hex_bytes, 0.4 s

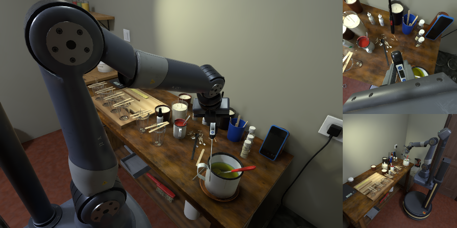R 167 391 567, 28 87 41, 95 -19 -24, 23. Base. Camera 618, 2 54 84, 100 -4 0

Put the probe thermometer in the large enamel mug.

91BB437A6685962AF5DF7800800800
